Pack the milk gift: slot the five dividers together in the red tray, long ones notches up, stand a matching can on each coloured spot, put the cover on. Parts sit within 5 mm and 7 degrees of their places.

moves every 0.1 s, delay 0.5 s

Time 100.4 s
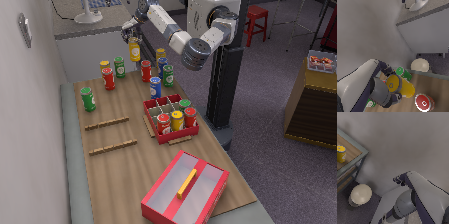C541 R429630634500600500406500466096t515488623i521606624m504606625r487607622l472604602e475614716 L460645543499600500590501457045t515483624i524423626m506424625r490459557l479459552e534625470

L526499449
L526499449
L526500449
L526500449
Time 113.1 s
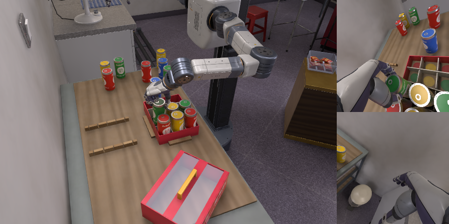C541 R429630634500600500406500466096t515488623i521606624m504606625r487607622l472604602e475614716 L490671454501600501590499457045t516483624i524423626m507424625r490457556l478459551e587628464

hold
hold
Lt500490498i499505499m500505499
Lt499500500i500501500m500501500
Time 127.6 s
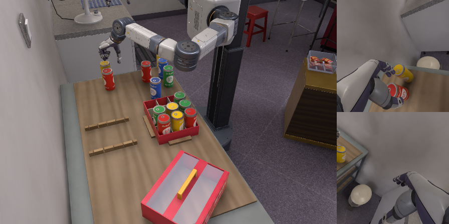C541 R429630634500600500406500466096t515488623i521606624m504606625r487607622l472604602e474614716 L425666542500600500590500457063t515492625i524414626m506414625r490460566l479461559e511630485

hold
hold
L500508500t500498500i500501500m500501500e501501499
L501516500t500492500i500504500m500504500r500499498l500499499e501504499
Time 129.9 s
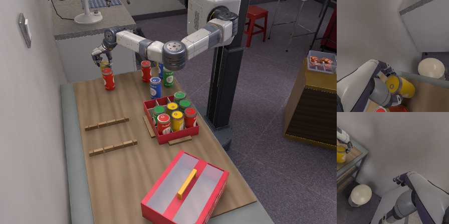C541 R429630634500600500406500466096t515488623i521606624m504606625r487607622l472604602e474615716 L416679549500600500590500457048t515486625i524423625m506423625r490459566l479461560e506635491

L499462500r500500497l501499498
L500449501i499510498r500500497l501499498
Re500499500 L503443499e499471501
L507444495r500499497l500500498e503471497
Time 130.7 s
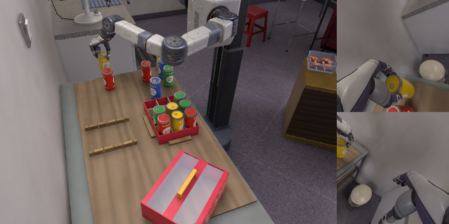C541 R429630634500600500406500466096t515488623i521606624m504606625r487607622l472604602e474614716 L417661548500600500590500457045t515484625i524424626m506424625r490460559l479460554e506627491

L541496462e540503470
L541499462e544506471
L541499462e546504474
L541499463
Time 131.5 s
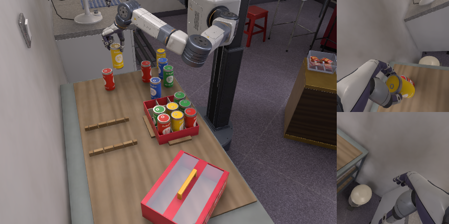C541 R429630634500600500406500466096t515488623i521606624m504606625r487607622l472604602e475614716 L443644524499600500590501457045t515484625i524424625m506424625r490458556l478459551e532621471

L541499462
L541499463
L542500463
L542500462
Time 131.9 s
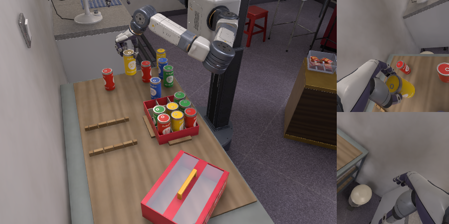C541 R429630634500600500406500466096t515488623i521606624m504606625r487607622l472604602e474615716 L460644508499600500590501457045t515484625i524424625m506424625r490458556l478459551e552624464

L541501462
L541501463
L537503466
L531504472
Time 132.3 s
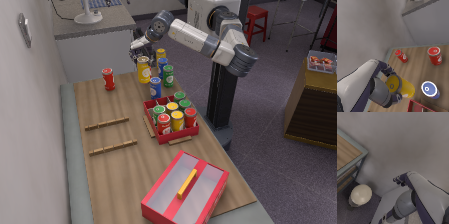C541 R429630634500600500406500466096t515488623i521606624m504606625r487607622l472604602e474615716 L477644493499600500590500457045t515484625i524424625m506424625r490458556l478459551e573625463

L519504482
L508502492
hold
hold
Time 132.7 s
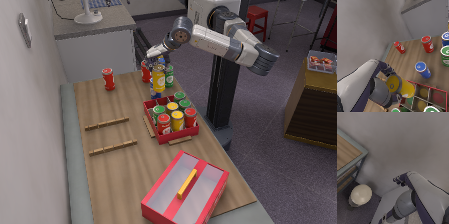C541 R429630634500600500406500466096t515488623i521606624m504606625r487607622l472604602e474615716 L494646477500600500590500457045t515484625i524424625m506424625r490458556l478459551e591625465

L500499501
L501501500
L500511500
L500523499
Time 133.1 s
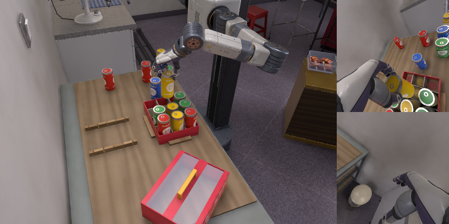C541 R429630634500600500406500466096t515488623i521606624m504606625r487607622l472604602e474615716 L499647472500600500590500457045t515484625i524424625m506424625r490458556l478459551e596624467

L500534499
L501539500
L501534501
L501525500
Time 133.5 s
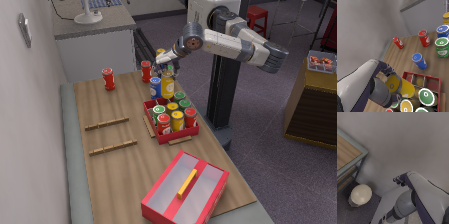C541 R430630634500600500406500466096t515488623i521606624m504606625r487607622l472604602e474614716 L499649472500600500590500457045t515484625i524424625m506424625r490458556l478459551e597624467

L500518500
L500516500
L500520500
L500524500
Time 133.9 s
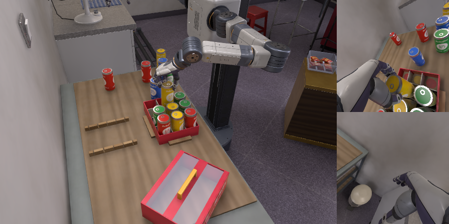C541 R429630634500600500406500466096t515488623i521606624m504606625r487607622l472604602e474615716 L499663472500600500590500457045t515484625i524424625m506424625r490458556l478459551e600624468

L500522501
L500517501
L500508501
hold
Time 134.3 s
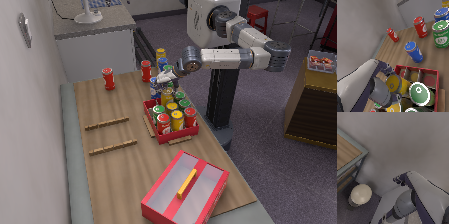C541 R429630634500600500406500466096t515488623i521606624m504606625r487607622l472604602e474614716 L499671472500600500590500457045t515484625i524424625m506424625r490458556l478459551e600624468

hold
L500500500t502485498i499508499m500507499r500499499
Lt501495500i499503500m500502500r500499500
Lt500501500i500499500m500499500r500501500
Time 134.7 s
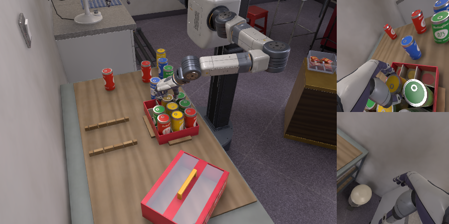C541 R429630634500600500406500466096t515488623i521606624m504606625r487607622l472604602e474614716 L499679472500600500590500457045t515484625i524424625m506424625r490458556l478459551e600624468

Lt500503500i500497500m500497500r500501500
Lt500505500i500495500m500495500
Lt500509500i500491500m500490500r500500503l500500503
Lt500506500i500493500m500493500r500501504l500501503
Lr500501508l500501504
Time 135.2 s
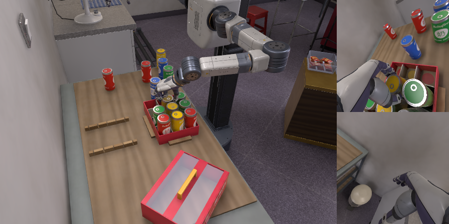C541 R429630634500600500406500466096t515488623i521606624m504606625r487607622l472604602e474614716 L499679472500600500590500457048t515485625i524423626m506422626r490458556l478459551e600624468

Ll501502504
Ll500500503
L500498500r500500502l500500503
L500485501t500499500l500500502
L500472505500502500500r500500501
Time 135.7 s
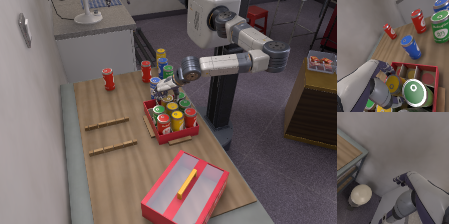C541 R429630634500600500406500466096t515488623i521606624m504606625r487607622l472604602e474615716 L499679472500600500590500457064t515493625i524414626m506414626r490459560l478459554e600624468

L500467521500504500500
L500471540500507500500l501500501
L501481552500508500500
L501489557500509500500
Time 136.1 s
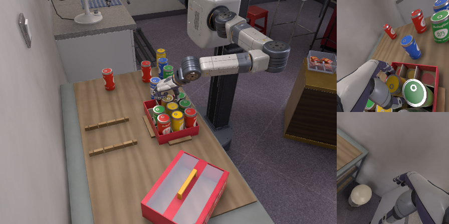C541 R429630634500600500406500466096t515488623i521606624m504606625r487607622l472604602e474615716 L499678472500600500590500457064t515493625i524414626m506414626r490460565l478460558e600624468

L501495559501509500500
L500498559501508500500
L500500559501508500500
L501502559500509500500
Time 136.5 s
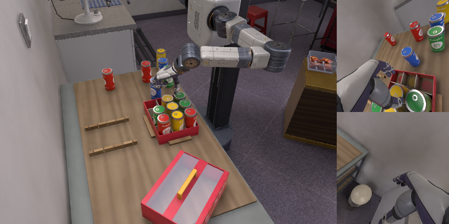C541 R430630634500600500406500466096t515488623i521606624m504606625r487607622l472604602e474614716 L499666483500600500587500451063t515492625i524414626m506414626r490460566l479461559e600624468

Re501500500 L501505558500509500500e468504492
L501509555501508499500
L500514543501507500500
L501519531501506500500
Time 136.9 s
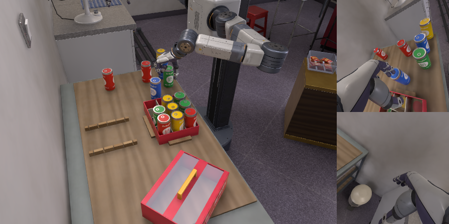C541 R430630634500600500406500466096t515488623i521606624m504606625r487607622l472604602e474614716 L499664507500600500581500441063t515492625i524414626m506414626r490460566l479460559e593626466

L501514515
hold
L500500500
hold
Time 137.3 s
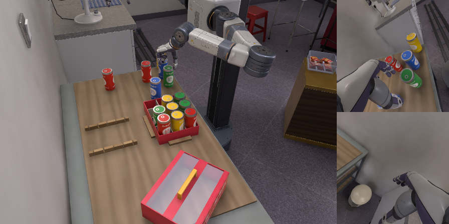C541 R430630634500600500406500466096t515488623i521606624m504606625r487607622l472604602e475614716 L500666530500600500573500431063t515492625i524414626m506414626r490460566l479460559e579628463

hold
L500508500t500498500m500502500
L500516500t500492500i499503500m500504499r500500499l500500499
L500521499t500498500i500501500m500502500r500501500l500501500
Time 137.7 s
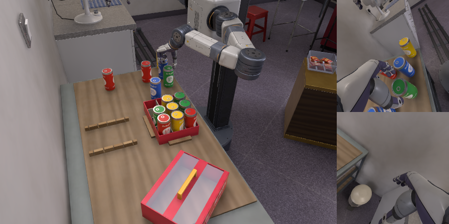C541 R429630634500600500406500466096t515488623i521606624m504606625r487607622l472604602e475614716 L500671536500600500570500429063t515492625i524414626m506414626r490460566l479460559e577629463

L500519499t500491499i499506499m500505499r500500498l500500499
L500512500t500502500i500501500m500500501r500500501l500500501
Lm500499500
Lt500505500m500498500
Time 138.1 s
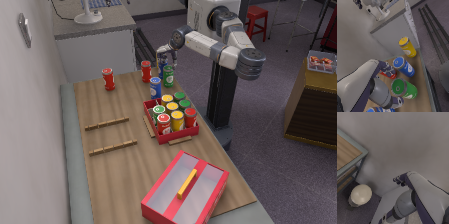C541 R429630634500600500406500466096t515488623i521606624m504606625r487607622l472604602e475614716 L500674536500600500570500429060t515490625i524414626m506415625r490460566l479460559e577630463

hold
Lt500501500
Lt500495500i500505500m500505500
L500501500
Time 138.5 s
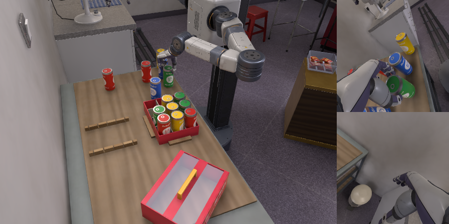C541 R430630634500600500406500466096t515488623i521606624m504606625r487607622l472604602e475614716 L500679536500600500570500429056t515488625i523417625m506417626r490460566l479461559e577631463

Lt500495500m500505500
Lt500496500i500505500m500505500
Lt500501500i500505500m500505500
Li500506500m500505500
Lt500495499i500502499m500501499r500500499l500500499
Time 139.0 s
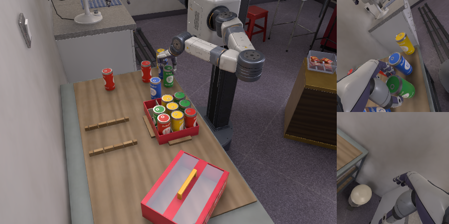C541 R429630634500600500406500466096t515488623i521606624m504606625r487607622l472604602e475614716 L500679536500600500570500429052t515487625i524420626m506420625r490460566l479461560e577631463

Lt501486498i500503499m500503499r500500497l500500498
Lt501478497i499506499m500505499l501500497
Li499509499m500508498r500500497
L500493500t501481497i499511499m500510498r500500497l501499497
